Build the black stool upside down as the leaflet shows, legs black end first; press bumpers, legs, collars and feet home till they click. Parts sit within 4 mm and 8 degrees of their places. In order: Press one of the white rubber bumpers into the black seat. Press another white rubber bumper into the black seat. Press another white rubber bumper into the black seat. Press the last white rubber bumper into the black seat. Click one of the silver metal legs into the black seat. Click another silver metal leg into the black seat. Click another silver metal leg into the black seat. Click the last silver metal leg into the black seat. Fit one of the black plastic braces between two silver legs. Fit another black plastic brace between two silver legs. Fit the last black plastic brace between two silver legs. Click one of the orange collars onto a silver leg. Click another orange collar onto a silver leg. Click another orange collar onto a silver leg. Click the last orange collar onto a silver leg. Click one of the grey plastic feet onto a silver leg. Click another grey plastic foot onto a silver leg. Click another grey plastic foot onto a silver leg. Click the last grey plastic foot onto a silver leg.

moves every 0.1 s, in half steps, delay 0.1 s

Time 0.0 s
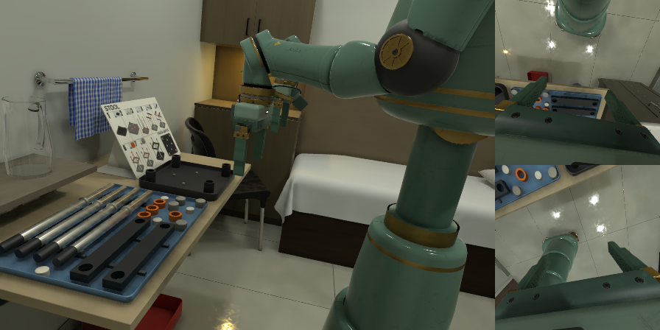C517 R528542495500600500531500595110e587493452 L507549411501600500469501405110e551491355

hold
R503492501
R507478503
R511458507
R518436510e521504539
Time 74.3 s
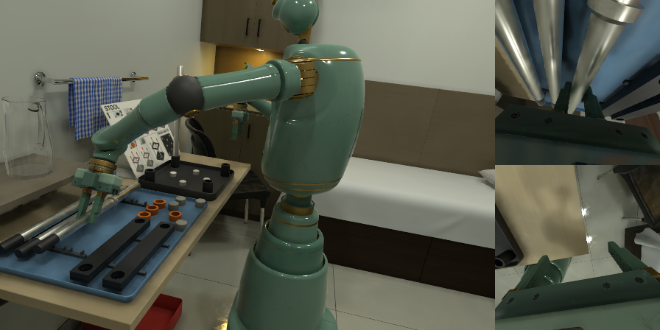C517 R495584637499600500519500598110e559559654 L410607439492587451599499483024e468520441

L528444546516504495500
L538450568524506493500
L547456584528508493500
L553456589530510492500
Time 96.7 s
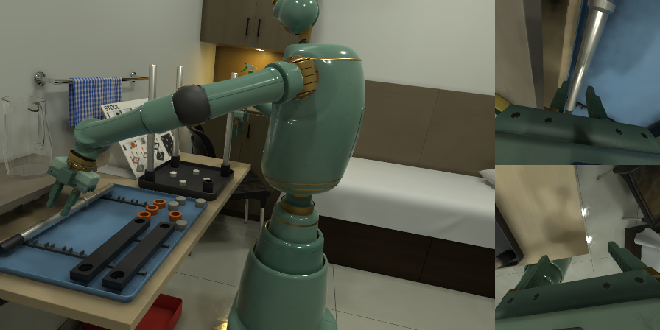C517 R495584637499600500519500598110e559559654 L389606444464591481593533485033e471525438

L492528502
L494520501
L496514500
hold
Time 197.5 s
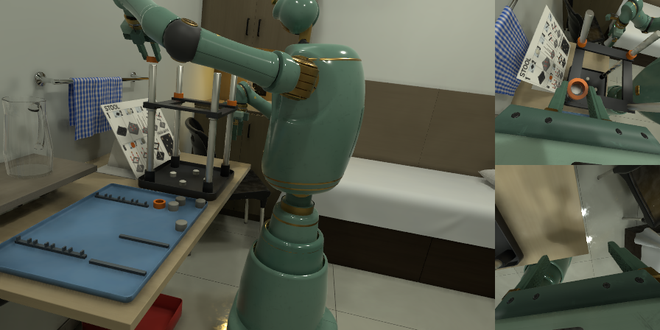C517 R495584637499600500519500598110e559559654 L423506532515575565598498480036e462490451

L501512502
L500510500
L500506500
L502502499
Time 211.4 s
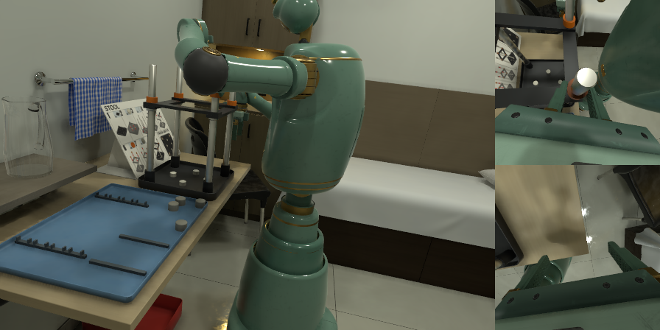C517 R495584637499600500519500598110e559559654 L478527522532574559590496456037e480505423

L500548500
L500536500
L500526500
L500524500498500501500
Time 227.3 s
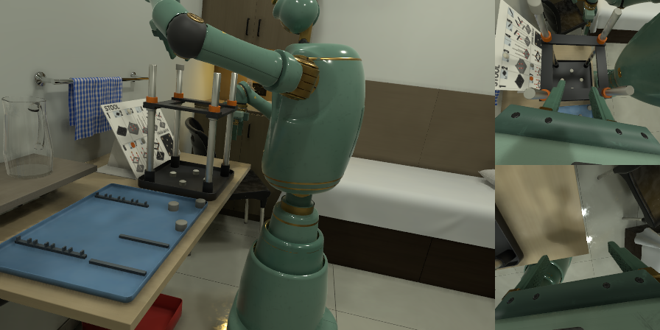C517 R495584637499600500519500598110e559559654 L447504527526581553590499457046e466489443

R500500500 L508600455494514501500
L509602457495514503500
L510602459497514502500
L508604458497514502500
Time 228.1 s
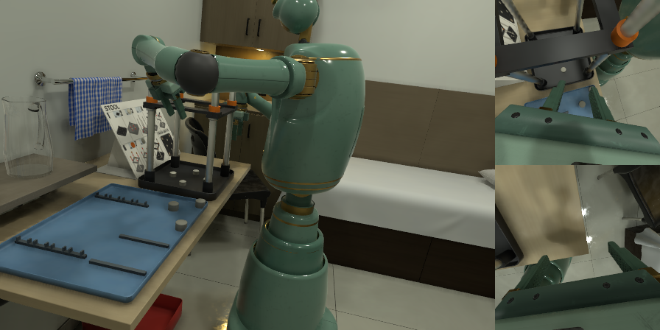C517 R495584637499600500519500598110e559559654 L451548508534584542580498439046e476507428

L508600458495514503500
L508600458495512503500
L509602460497512502500
L509600460498512504500
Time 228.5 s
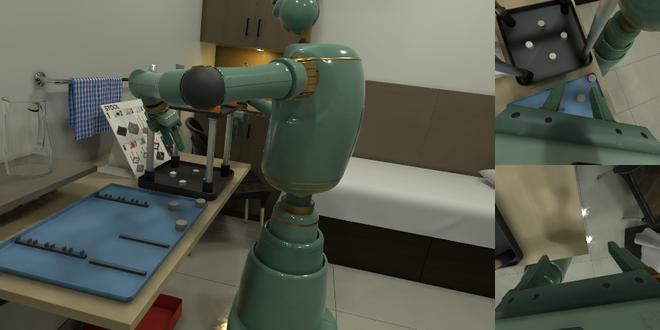C517 R495584637499600500519500598110e559559654 L454571499537586537573498432046e479514425

L507598461498512504500
L507592465497512502500
L507584473497510502500
L504560484
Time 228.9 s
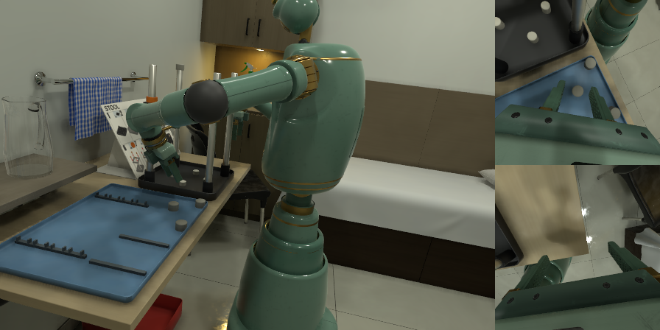C517 R495584637499600500519500598110e559559654 L456593490539586532566498425046e481521425

L502536492499502503500e497508507
L502516496
hold
hold
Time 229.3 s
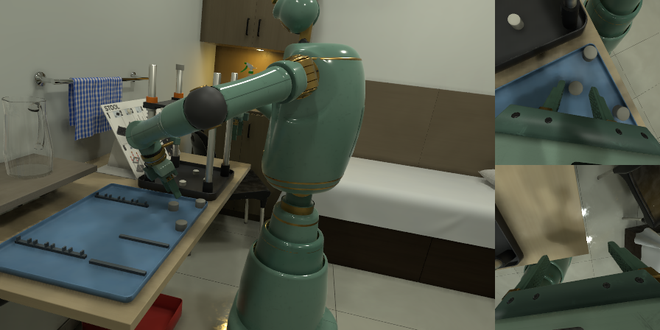C517 R495584637499600500519500598110e559559654 L456602488538587530564498423046e481523426

hold
L498508501
L498520501
L500528500497500499500
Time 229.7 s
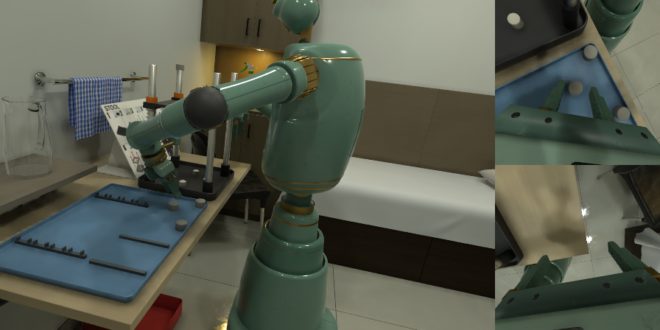C517 R495584637499600500519500598110e559559654 L456603488538587530564498423046e481524426

L500532500
L500532500500500500500
L502530499
L502524499
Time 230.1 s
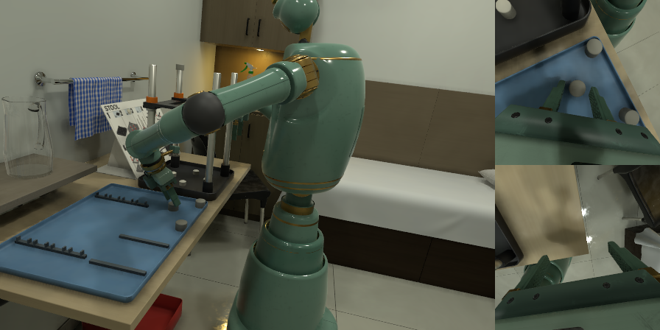C517 R495584637499600500519500598110e559559654 L456610488539587529564497423046e480527428

L503514501
L500506500
hold
hold
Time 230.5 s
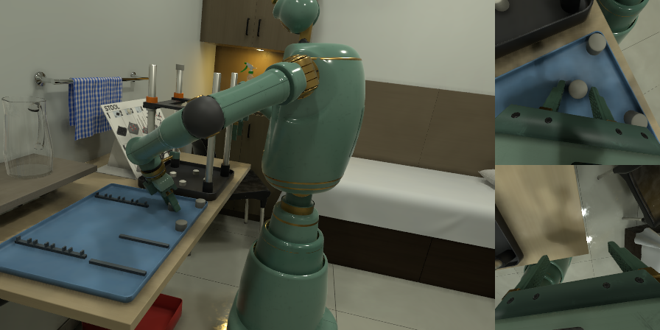C517 R495584637499600500519500598110e559559654 L456614488539587530564497423046e480529429

L502498499500500500460
L500498500500500500460
L500500500500500500465
hold
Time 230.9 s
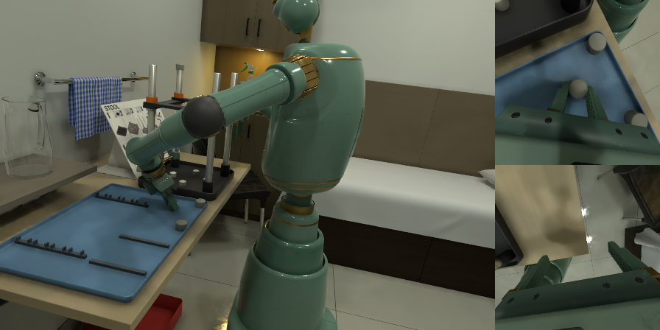C517 R495584637499600500519500598110e559559654 L456614488539587530564497423031e480529429

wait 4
L503500501
hold
hold
hold
L500490500
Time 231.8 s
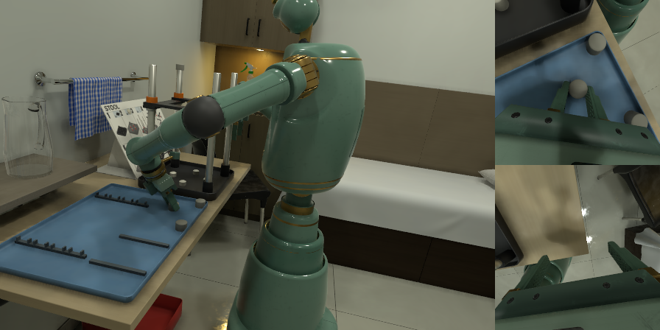C517 R495584637499600500519500598110e559559654 L456614488539587530564497423031e480529429

L500476500
L500456500
L502440503
L501424506
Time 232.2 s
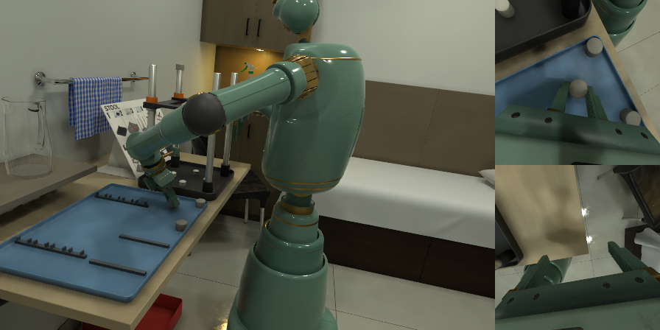C517 R495584637499600500519500598110e559559654 L456608488538587530564498424031e480526428

L503412510
L505402513500502500500
L506396515
L506394518
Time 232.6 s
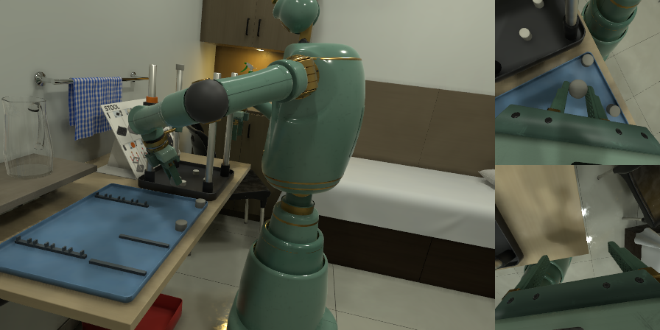C517 R495584637499600500519500598110e559559654 L457590490538588529564498423031e481519424

L506392518502502499500
L509392518502504499500
L509392518
L507392519499502498500
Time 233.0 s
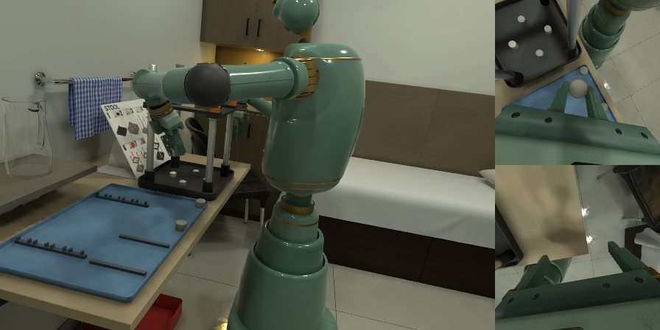C517 R495584637499600500519500598110e559559654 L458566494538588529563498422031e481510422

L507394519499504498500
L507392519
L507394516e488454514
L509394518502502499500
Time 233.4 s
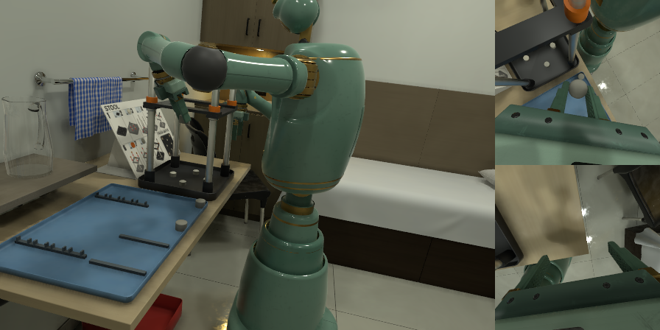C517 R495584637499600500519500598110e559559654 L459542498539588528561498421031e479502424

L509392518
L509392518500502500500
L509396518499504498500
L510402524
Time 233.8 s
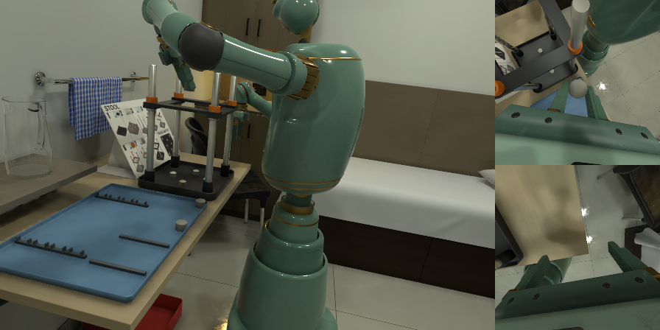C517 R495584637499600500519500598110e559559654 L460519501539588527560498420031e476492429

L512414535502502499500
L518440554
L523468575500502500500
L528490590
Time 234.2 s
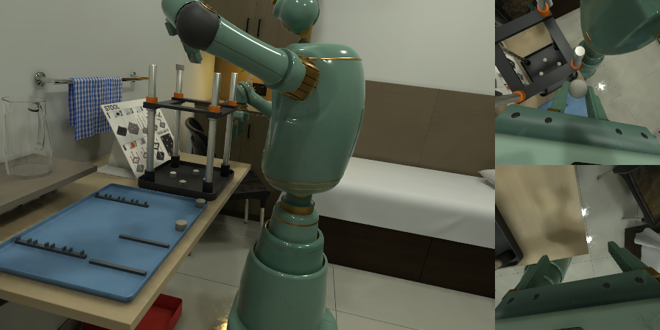C517 R495584637499600500519500598110e559559654 L463501509540588526559498419031e471482438

L532504600502502499500
L534508603
L532508604503502501500
L534508603
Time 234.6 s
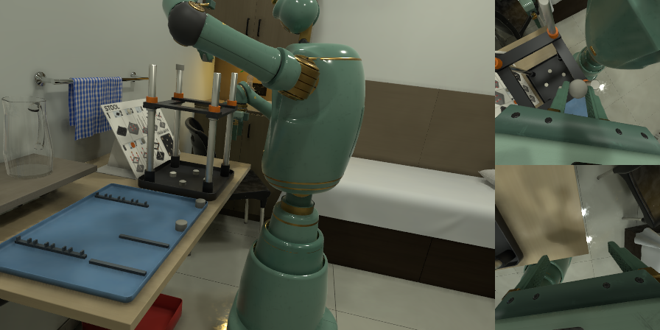C517 R495584637499600500519500598110e559559654 L469500530540588525557497418031e463481454

L534506603504502500500
L534506603
L532508600502500499500
L528508590
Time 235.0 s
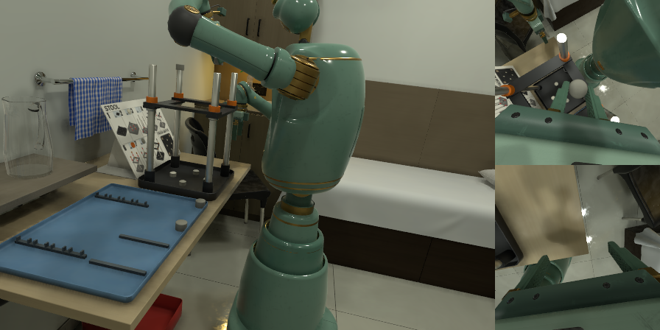C517 R495584637499600500519500598110e559559654 L475502553541588525556498417031e459480474

L523506575503502501500
L516504551
L508504530
L503502512
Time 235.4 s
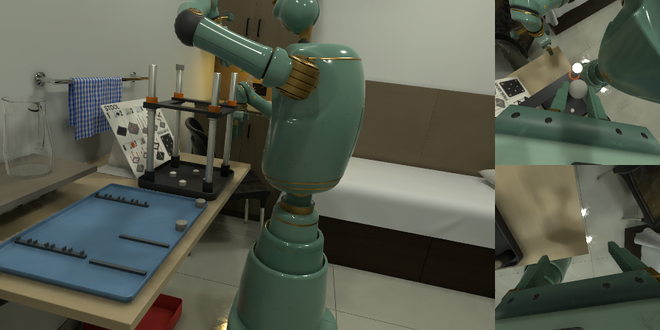C517 R495584637499600500519500598110e559559654 L480503570541588524555498416031e460480489

hold
hold
L509502504
L518504510
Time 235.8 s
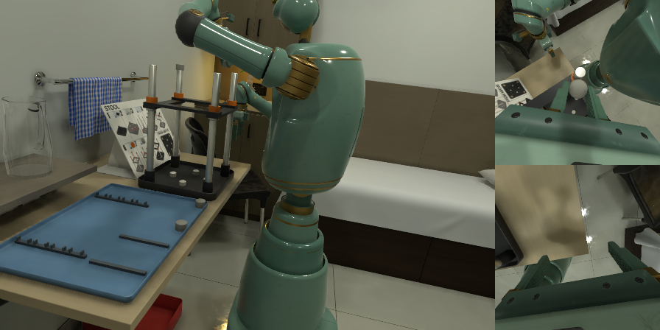C517 R495584637499600500519500598110e559559654 L481503571541588525555498416031e460480491

L528506516499498498500
L535508519
L528510516
L517512509
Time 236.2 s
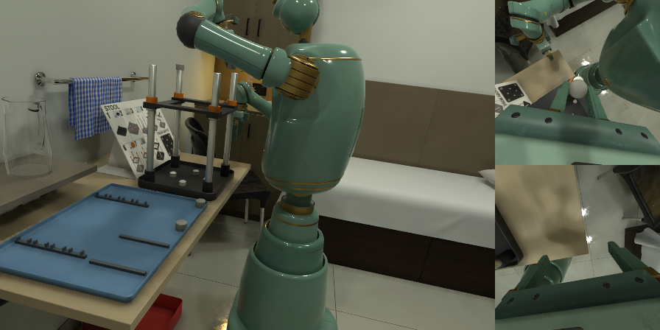C517 R495584637499600500519500598110e559559654 L486505575541588525556497417031e460481494

L508514502
L503514501
L500510500
L500506500
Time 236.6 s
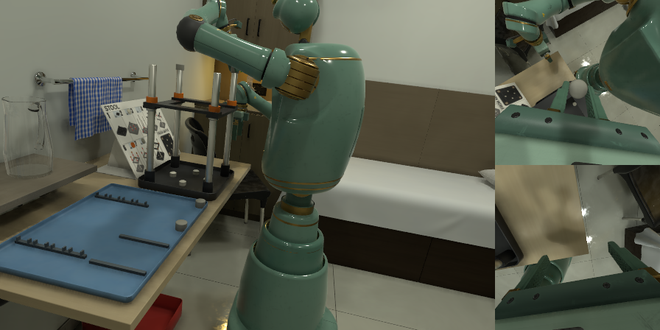C517 R495584637499600500519500598110e559559654 L488508576541588525556497417031e460483495

L500504500
hold
hold
hold
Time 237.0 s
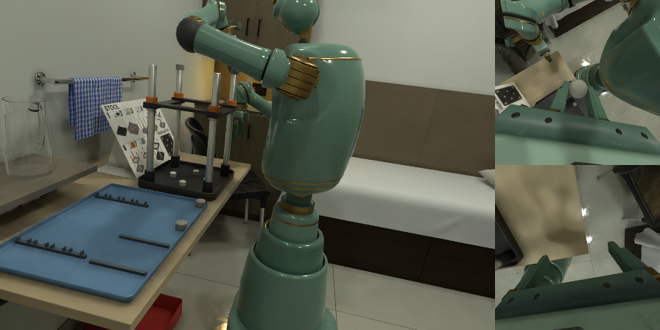C517 R495584637499600500519500598110e559559654 L488509576541588525556497417031e460484495

L500504500
L500510500
L500518500
L500520500
L500518500
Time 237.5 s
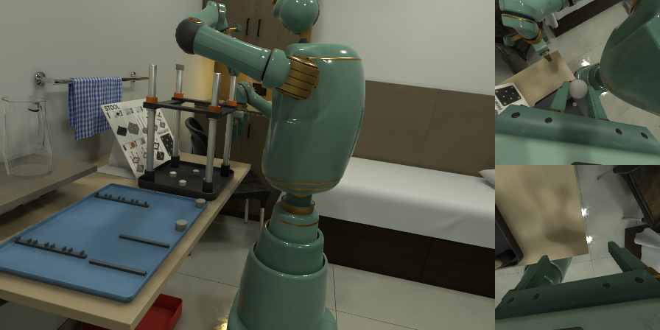C517 R495584637499600500519500598110e559559654 L488511576541588525556497417031e459485495

L501522502
L501522502
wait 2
L501514502
L501504502
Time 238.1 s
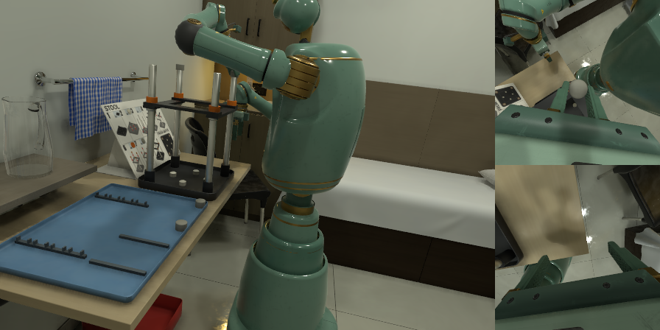C517 R495584637499600500519500598110e559559654 L488511576542587525556498417031e459486494

L501498502
L501494502
L500492500
hold
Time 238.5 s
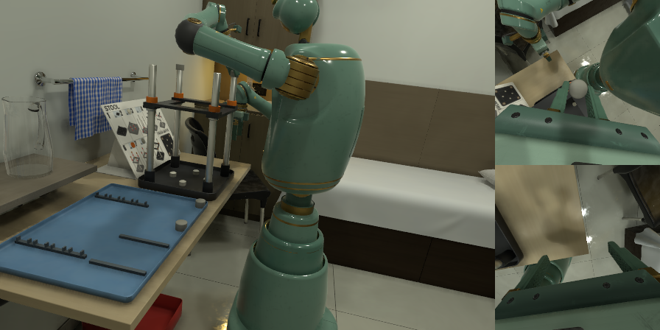C517 R495584637499600500519500598110e559559654 L488511576541588524556497417031e459485495

hold
L500496500
L500500500500500500518
hold
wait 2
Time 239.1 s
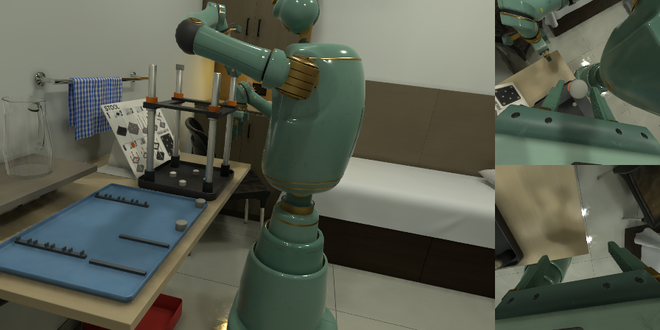C517 R495584637499600500519500598110e559559654 L488511576541588524556497417049e459485495

L502498499
L502492499
L498482497
L492464491
L483450480
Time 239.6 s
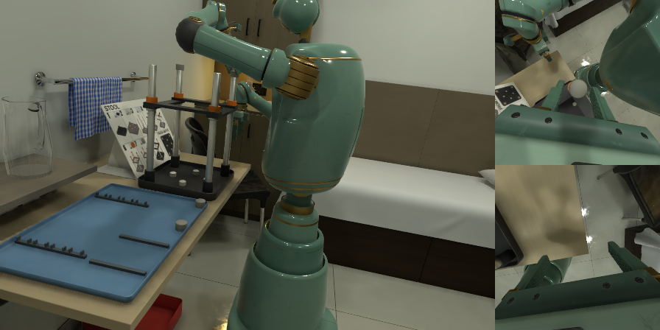C517 R495584637499600500519500598110e559559654 L488509576541588524556497417049e460484495

L471452459501502502500
L460464437499506503500
L454480418498508504500
L449494407498508504500
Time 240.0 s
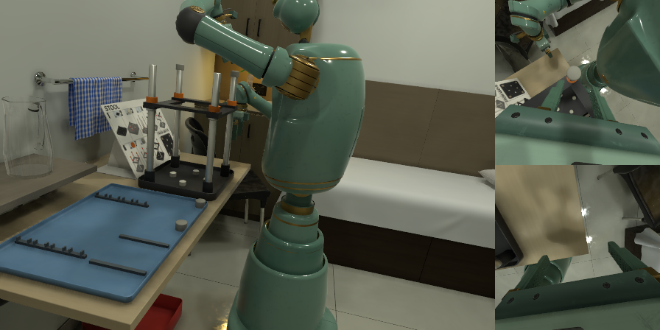C517 R495584637499600500519500598110e559559654 L482500567541588524554498416049e460478487

L447500403497508502500
L446500402497508502500
L448502401498508504500
L448502401496508505496
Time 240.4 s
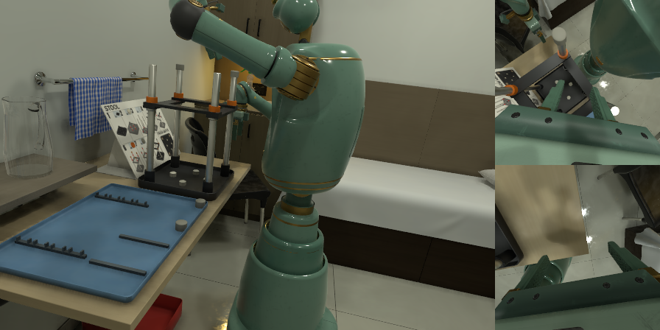C517 R495584637499600500519500598110e559559654 L471499546541589521549498413049e461476469

L451506401496510505500
L456514407496510505500
L470536418496508505500
L482558427496508505500
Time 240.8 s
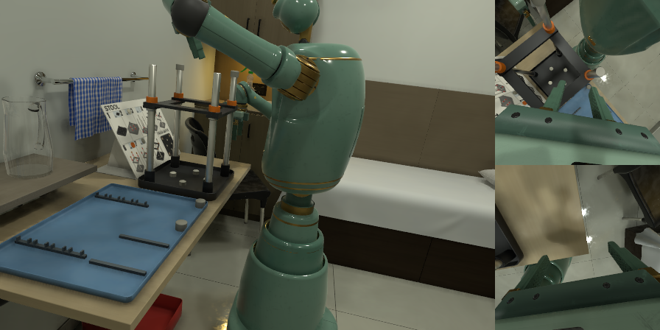C517 R495584637499600500519500598110e559559654 L460500525539590518543499410045e466476454

L493578434498510504500
L501590439498510504500
L505594441496510505500
L505592441498510504500
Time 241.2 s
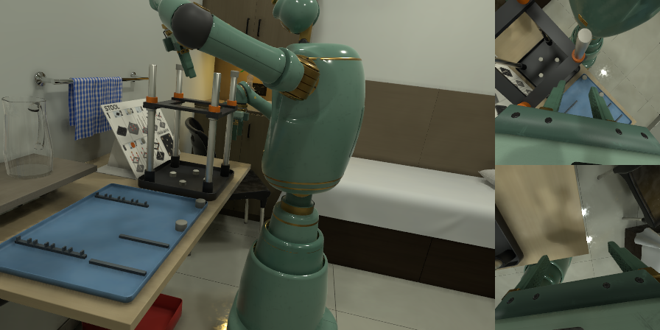C517 R495584637499600500519500598110e559559654 L459517510538591514537499407045e469484440

L505592441499510505500
L505592441499510505500
L506592443498510504500
L506594443498510504500
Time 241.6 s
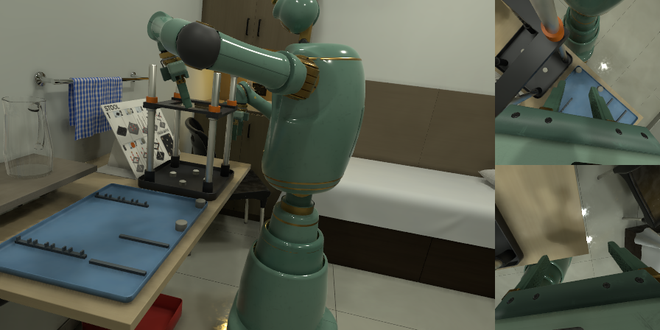C517 R495584637499600500519500598110e559559654 L460538497536593511530499405045e475494429

L505592441499510505500
L505592441499508505500
L506590443498508504500
L506590443498510504500
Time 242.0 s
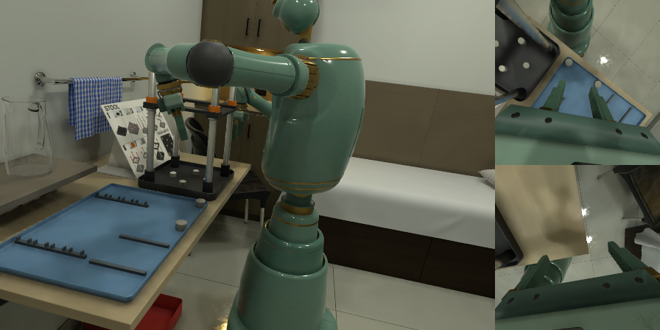C517 R495584637499600500519500598110e559559654 L462559484534594508523500403045e483502420

L506594440499510505500
L506594440499510505500
L506590443499510505500
L508588447500510504500
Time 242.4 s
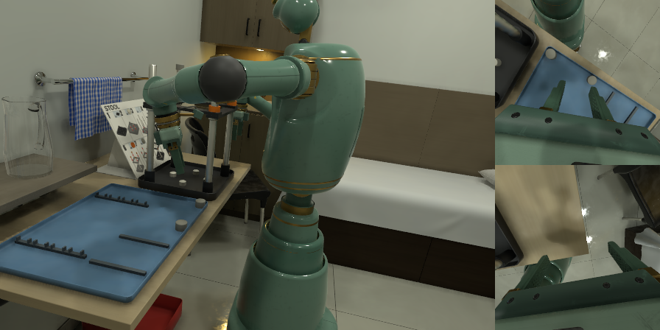C517 R495584637499600500519500598110e559559654 L464580471531595505516500401045e490508415

L512584453500508504500
L516576460499506503500
L517554474499504503500
L513530487
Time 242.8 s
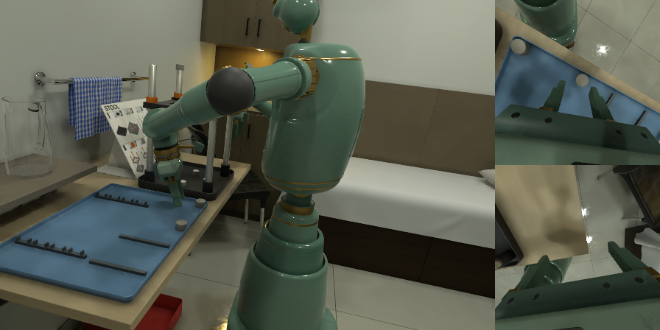C517 R495584637499600500519500598110e559559654 L467599461530595503510500400045e494513413

L507514496
hold
hold
hold
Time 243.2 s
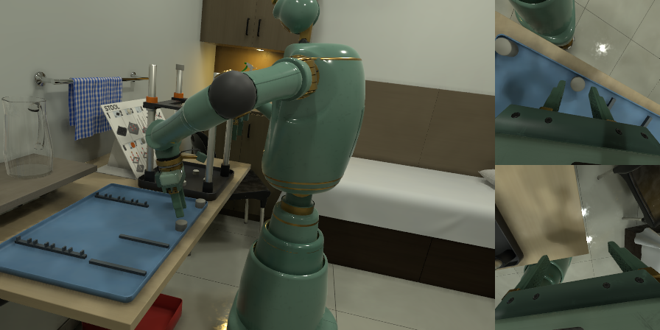C517 R495584637499600500519500598110e559559654 L468603459529596503509500400045e495514413

L502498499
L502500499500502500500
L501508497500506500500
L501518497498508501500
L499526498498508501500
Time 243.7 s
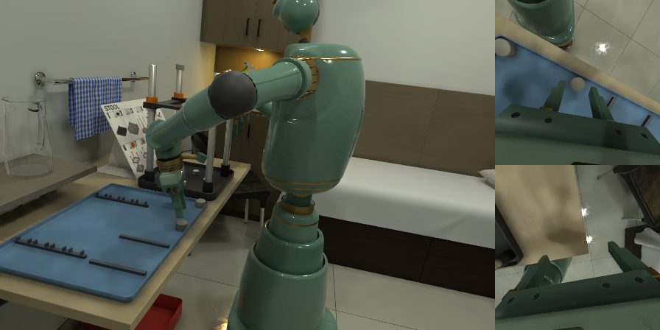C517 R495584637499600500519500598110e559559654 L468604459529596502507500400045e495514413

L500532500500506500500
L502532499500504500500
L500530500
L500522500
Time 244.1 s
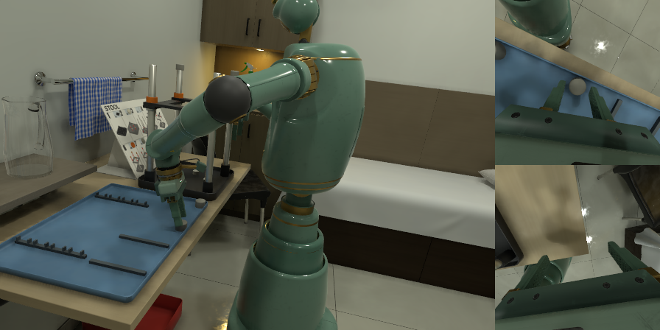C517 R495584637499600500519500598110e559559654 L469610459529596500502500400045e492517415

L500514500
L500508500
L500502500
hold
